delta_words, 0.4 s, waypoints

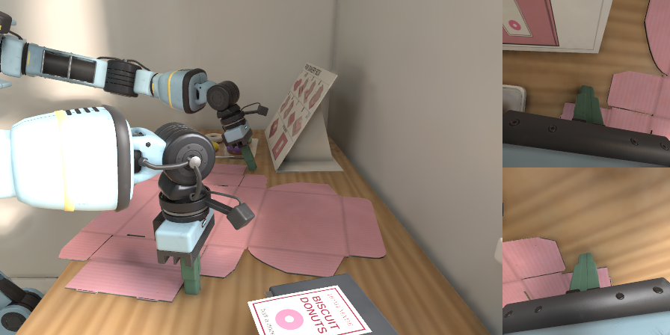R -87 356 450, 1 100 0, -17 0 -99, 0. L 4 353 962, 37 93 -7, -17 -1 -99, 0. Base. Camera 368, 0 35 94, 100 0 0

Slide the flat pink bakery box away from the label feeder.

R left 1 down 5 away 13 tipleft 1 L left 8 down 3 near 15 tipleft 1 B500500500
